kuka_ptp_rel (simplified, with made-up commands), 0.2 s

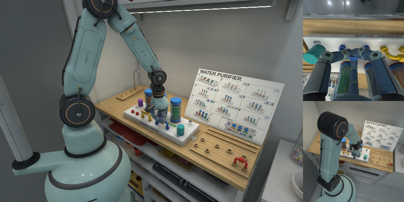R joints 69 17 133 15 24 -94, 114 -343 79, 2 -7 -100, 98 20 1, 7, tips 0 -12 144, 8 -2 141, -12 9 145. Torso joints 293. Base. Camera -599 -226 591, 87 -9 -48, -13 -99 -5

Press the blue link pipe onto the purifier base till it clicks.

PTP_REL {A1 0.06, A2 -1.10, A3 -0.08, A4 -0.63, A5 1.09, A6 0.64}
GRIP(9.6)
